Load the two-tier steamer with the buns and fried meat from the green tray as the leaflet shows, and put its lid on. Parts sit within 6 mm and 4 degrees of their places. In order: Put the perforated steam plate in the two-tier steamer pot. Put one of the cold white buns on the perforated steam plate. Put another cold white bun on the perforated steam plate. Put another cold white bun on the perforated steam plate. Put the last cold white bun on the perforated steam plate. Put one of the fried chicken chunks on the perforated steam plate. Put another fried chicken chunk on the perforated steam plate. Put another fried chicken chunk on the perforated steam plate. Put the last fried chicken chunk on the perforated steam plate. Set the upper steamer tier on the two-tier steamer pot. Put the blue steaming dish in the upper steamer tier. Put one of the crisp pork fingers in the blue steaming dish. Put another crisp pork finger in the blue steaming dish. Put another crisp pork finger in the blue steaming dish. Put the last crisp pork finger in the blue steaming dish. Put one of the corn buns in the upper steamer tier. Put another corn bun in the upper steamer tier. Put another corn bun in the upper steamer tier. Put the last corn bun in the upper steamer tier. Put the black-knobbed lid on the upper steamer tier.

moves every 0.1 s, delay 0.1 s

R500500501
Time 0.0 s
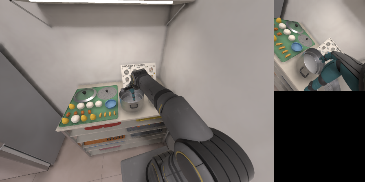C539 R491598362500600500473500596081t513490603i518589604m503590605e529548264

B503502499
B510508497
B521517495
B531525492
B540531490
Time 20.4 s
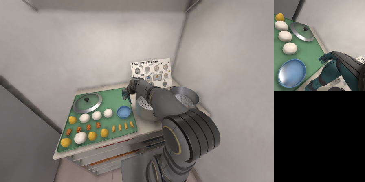C540 R476615363501600501438500579079t512494604i518585605m503584605e525548276

R444519490499493501500
R445519490499493500500
R448518490500493500500
R456517492500494501500
R466517494500496501500
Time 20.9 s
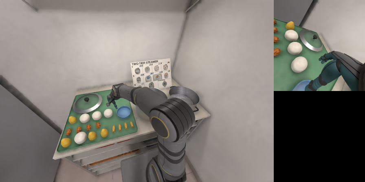C540 R454623359501600500431501572079t512494604i518585605m503584605e520550284

R480516496
R491514498500499500500
R498508500
hold
hold
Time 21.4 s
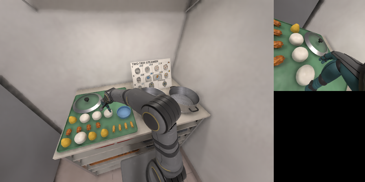C540 R444630357500600500428500569079t512494604i518585605m503584605e516552289

hold
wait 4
R501506502
R500514503500501500500
R499524503
R498529502500502501500
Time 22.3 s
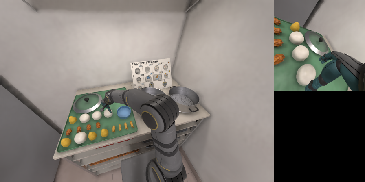C540 R444633357500600500428500570079t512494604i518585605m503584605e515553290

R499529502
R500526501
R501521501
R501515500
R500508500
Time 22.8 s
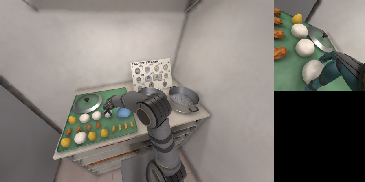C540 R444645358499600500429500571079t512494604i518585605m503584605e512556295

hold
hold
Rt500503500i499496500m500498500
Rt500509500i499491500m500492500
Rt500512500i500487500m500489500
Rt500511500i500488500m500489500
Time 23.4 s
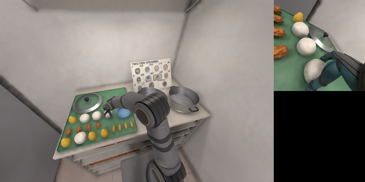C540 R443646358499600500429500571067t513499605i517578605m504580606e511556295

Rt500501500i500498500m500488500
Rt500503500i500498500m500501499
Rt500507500i500497500
hold
Rt501508500i500495500m500499500
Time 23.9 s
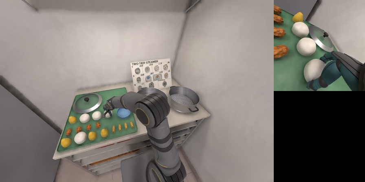C540 R443646358499600500429500571060t512503604i518575605m503576605e511556295

Rm500497500
Ri500494500
hold
R501498501
R502490501
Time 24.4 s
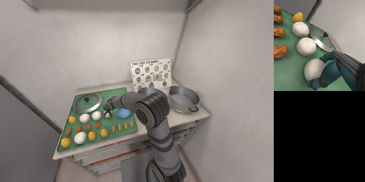C540 R443646358499600500429500571058t513504604i518574605m503574605e511556295

R503479501
R510466500500499500500
R520458500
R535456500500497500500
R546459500500496500500
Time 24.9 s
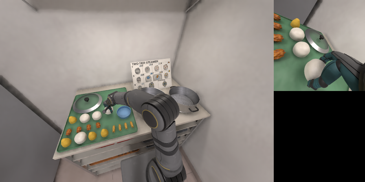C540 R450632358499600500429499570057t513504604i518574605m503573605e519552289

R553463500500496499500
R556465500500496499500
R556465500499496499500
R557466500499495500500t500506500i499494500m500498500
R558469500499495500500
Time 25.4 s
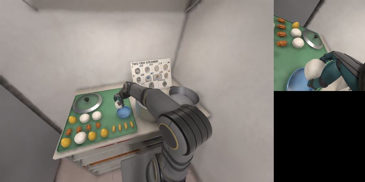C540 R471617358500600501425500566056t513505604i518573605m503573605e525548276

R560472500500495500500
R562477501500495499500
R564483502499495499500
R565490503499495499500
R565498503499495500500
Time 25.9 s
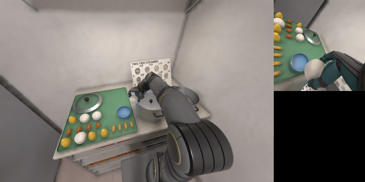C540 R501606358500600501419500559055t513505604i517572605m503572605e528548268

R556515502499496500500
R544530500499497500500
R525539499
R511539498
R502531498500500499500
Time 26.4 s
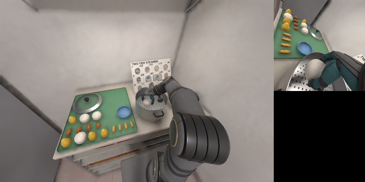C540 R518618358500600500417500555054t513505604i517572605m503572605e530548272

R500522499
R500511500
hold
R500501500
hold
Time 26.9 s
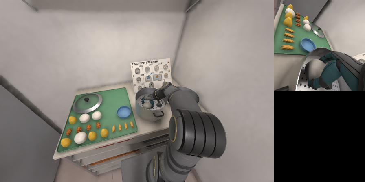C540 R518624357500600500417500555054t513505604i517572605m503572605e530548274

hold
R500506500
R499513500
R499517500
R500514501t500504500i500497500
R500509500t500501500i500499500
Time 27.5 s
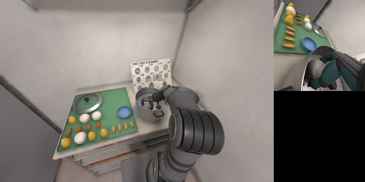C540 R518629357500600500417500555054t513505604i517572605m503572605e530548276

Rt500499500i500501500m500501500
Rt500498500i500501500m500502500
Rt500498500i500502500m500503500
Rt500498500i500503500m500503500
Rt500495500i500506500m500506500
Rt500494500i500507500m500507500
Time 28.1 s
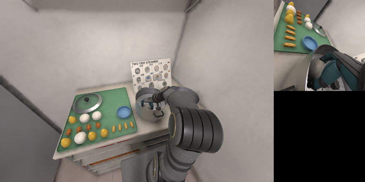C540 R518630357500600500417500555060t512502604i518575605m503575605e530548276

hold
R501500501
hold
hold
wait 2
R500490501
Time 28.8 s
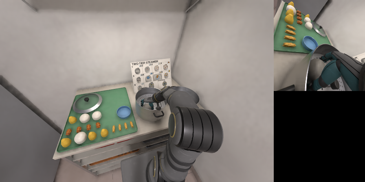C540 R518630357500600500417500555072t512497604i518581605m503581605e530548276

R500478501
R500463500
R501454500
R506454499
R511459498
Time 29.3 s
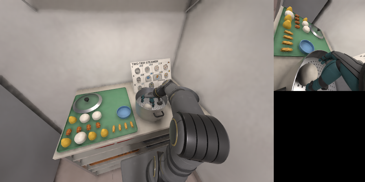C540 R518617357500600501417500555072t512497604i518581605m503581605e530548272

R514472497
R513483497499499501500
R508492498
R504497500
hold
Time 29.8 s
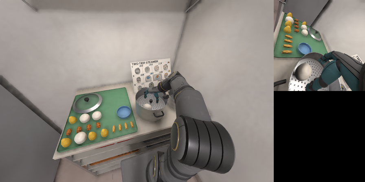C540 R523607356500600500416500555072t512497604i518581605m503581605e530548269

hold
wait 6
B499502498
B497506493
R499500500 B496509490
hold
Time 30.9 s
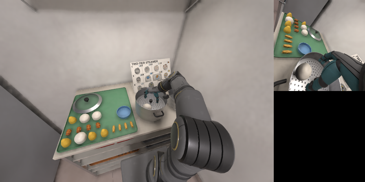C540 R523607356500600500417500555072t512497604i518581605m503581605e529548269

hold
hold
hold
hold
R491501500t500499500i500502500m500502500
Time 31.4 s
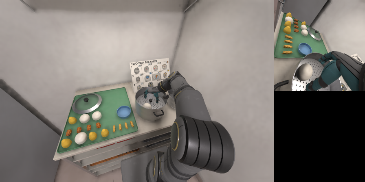C540 R522609355500600500417500555072t512497604i518581605m503581605e528550269

R480502500500501500500t500497500i500503500m500503500
R464503499500502500500
R453504499500503500500
R444506498500503500500
R440508498500503500500
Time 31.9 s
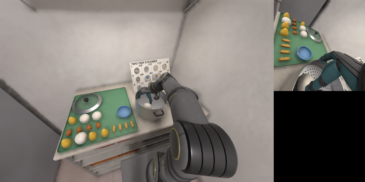C540 R506611355500600500418500558078t512494604i518584605m503584605e527550266

R437509498500503500500
R436510498500504500500
R436511498500504501500
R437512498501504501500
R437513498501503501500
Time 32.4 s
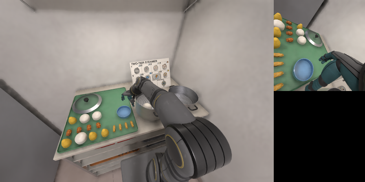C540 R480615354500600499421501562078t512494604i518584605m503584605e525550267

R437513498501503500500
R437514498500503500500
R437514498500503501500
R437515498500503501500
R437515499501504501500
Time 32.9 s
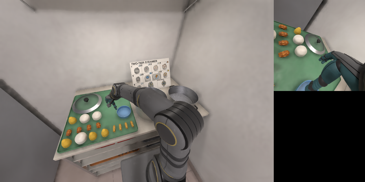C540 R449622353500600499425501566078t512494604i518584605m503584605e520552282

R439515499501504500500
R442514499
R451514499501503500500
R462514500
R477515501501502501500
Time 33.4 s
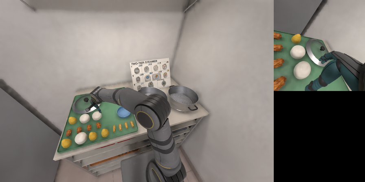C540 R426628352501600500428501569078t512494604i518584605m503584605e510557292

R489514501
R497509501
R500504500500500500500
hold
hold
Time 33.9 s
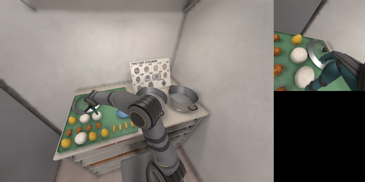C540 R421632352500600500429500570078t512494604i518584605m503584605e505560295

hold
hold
R502499501
hold
hold
R501499501
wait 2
R501506500
R501514500
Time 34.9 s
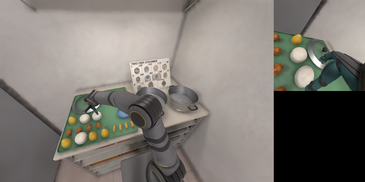C540 R422632352500600500429500570078t512494604i518584605m503584605e505560295

R501524500
R501529500
R501530500
R501526501
R501521501
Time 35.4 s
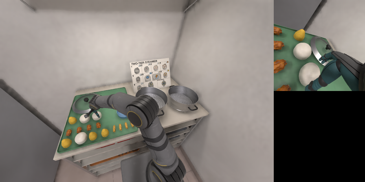C540 R422643352500600500429500570078t512494604i518584605m503584605e501563297

R501514500
R501508500
hold
hold
Rt500504500i500496500m500496500
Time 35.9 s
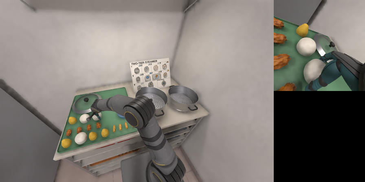C540 R422649352500600500429500570078t512494604i518584605m503584605e500564297

Rt500510500i500491500m500491500
Rt500513500i500487500m500487500
Rt500512500i500488500m500487500
Rt500502500i500499500m500499500
Rt501506500i500498500m500502500
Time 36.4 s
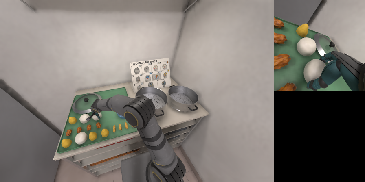C540 R422648352500600500429500570060t512501604i518574605m503573605e500564297

Rt500507501
Rt500509500i500495500m500499500
Rt500507500m500497500
Ri500494500
hold
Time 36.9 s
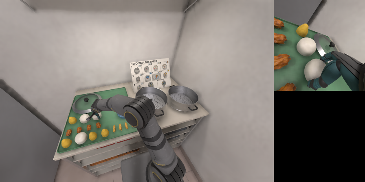C540 R422648352500600500429500570058t512504604i518575605m503575605e500564297

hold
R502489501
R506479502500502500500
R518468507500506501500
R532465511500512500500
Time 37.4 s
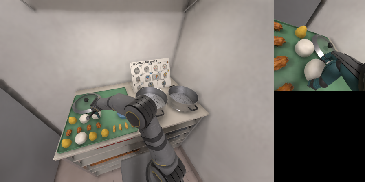C540 R423644352500600500429500571057t513505604i518574605m503574605e501563296

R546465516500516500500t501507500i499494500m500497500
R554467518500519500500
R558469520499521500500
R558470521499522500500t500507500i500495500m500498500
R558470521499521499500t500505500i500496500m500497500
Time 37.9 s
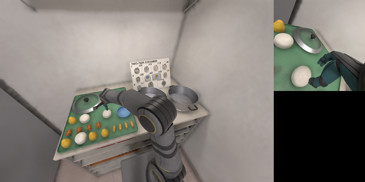C540 R446628360499600500454500589046t513511604i517568605m503571605e514554286

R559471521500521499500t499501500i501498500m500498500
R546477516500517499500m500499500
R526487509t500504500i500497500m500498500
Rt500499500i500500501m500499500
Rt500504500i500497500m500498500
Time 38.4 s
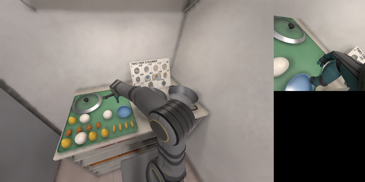C540 R463619366500600500474500596040t513514604i518565605m503568605e519552281

Rt500499500i500501500m500498500
Rm500498500
Ri500501500
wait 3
R494502497t500495500i500505500m500504500
R487505493t500489500i500510500m500510500
R476510487t500485500i500515500m500515500
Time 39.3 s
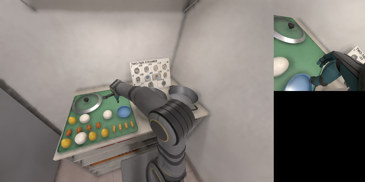C540 R463620366500600500474500596041t513513604i518566605m503567605e519552281

R469513483t500485500i500513500m500515500
R464516480i500510500
R462516480
R467517482
R474516486
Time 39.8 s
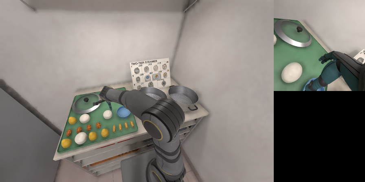C540 R449626358500600500474500596077t513495604i518585605m503584605e514554283

R486516492
R494513497
R499508500
hold
hold
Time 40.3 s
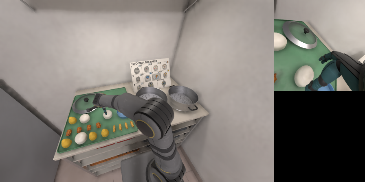C540 R442632355500600500474500596078t513494604i518585605m503585605e509555286

R501500500
hold
R501501500
R500506501
R500514501500499501500
R500523500
R501528500
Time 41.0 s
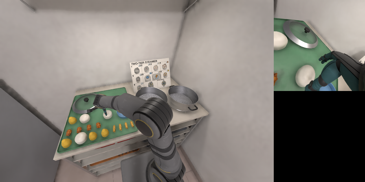C540 R442634355500600500473500596078t513494604i518585605m503585605e509556286

R501530500
R501527501
R501521500
R501514501
R501508501
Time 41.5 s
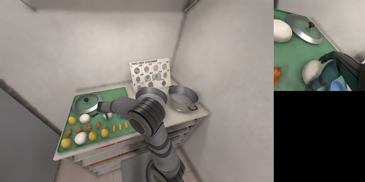C540 R442646354499600500473500596078t513494604i518585605m503585605e505558289

hold
hold
Rt500503500i500497500m500497500
Rt500509500i500492500m500492500
Rt500512500i500489500m500488500
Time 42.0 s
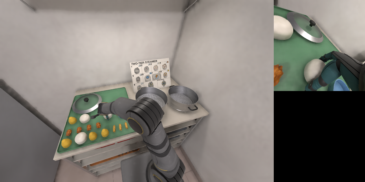C540 R442649355499600500473500596075t513496605i518583606m503583605e504558289

Rt500511500i500489500m500488500
Rt500504500i500499500m500488500
Rt500504500m500501500
Rt500507500i500499500
Rt500508500
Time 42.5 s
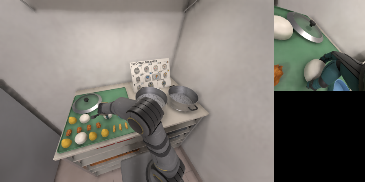C540 R442649355499600500473500596061t513503604i518576606m503576606e504558289

Ri500496500m500498499
Rm500496499
Ri500495500
hold
R501498500
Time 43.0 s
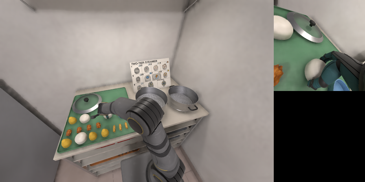C540 R442649355499600500473500596058t513504604i518575605m503575605e504558289

R502490500
R504480502500501500500
R514468506500504500500
R525462510500507500500t500507500i500496500m501497500
R537459515500511500500
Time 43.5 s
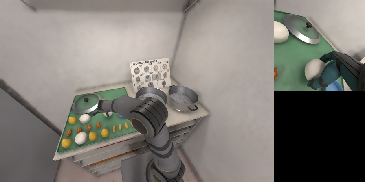C540 R445641356499600500475500597057t513505604i518575605m503574605e506557288

R544460518500513499500
R549461520500515499500
R550461520500515499500
R550462520500515500500
R551463521500515500500
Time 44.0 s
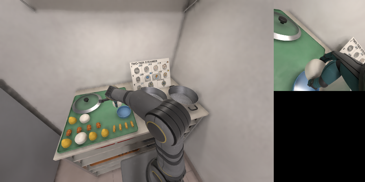C540 R465623363500600500496500600055t513506604i518574605m504574605e517552281

R552466521500515500500
R555469522500516499500
R557475522500516499500
R559482522499517499500
R560489522499517500500
